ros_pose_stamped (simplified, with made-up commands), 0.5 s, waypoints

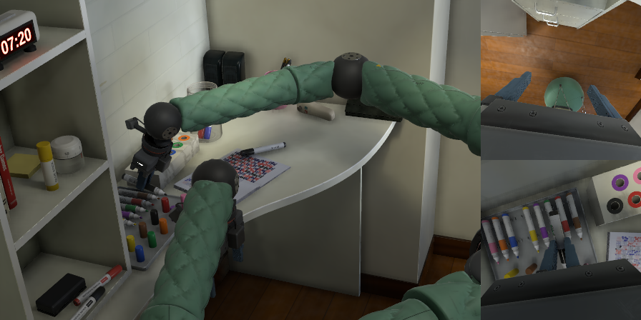R 986 -87 841, 42 -4 -91, -1 -100 4, 15. L 613 187 865, 0 0 -100, 0 -100 0, 110. Base. Camera 9 1191 1768, 42 -77 -49, -89 -44 -7
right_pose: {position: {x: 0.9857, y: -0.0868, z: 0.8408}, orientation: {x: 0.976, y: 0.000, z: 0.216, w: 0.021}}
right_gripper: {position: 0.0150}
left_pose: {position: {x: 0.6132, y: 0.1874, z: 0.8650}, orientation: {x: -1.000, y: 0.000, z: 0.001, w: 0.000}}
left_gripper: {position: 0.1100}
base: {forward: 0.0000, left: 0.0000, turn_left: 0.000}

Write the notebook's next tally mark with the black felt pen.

right_pose: {position: {x: 0.9295, y: -0.1975, z: 0.8494}, orientation: {x: 0.948, y: -0.032, z: 0.313, w: 0.035}}
right_gripper: {position: 0.0000}
left_pose: {position: {x: 0.6133, y: 0.1873, z: 0.8655}, orientation: {x: -1.000, y: 0.000, z: 0.001, w: 0.000}}
base: {forward: 0.0000, left: 0.0000, turn_left: -0.001}
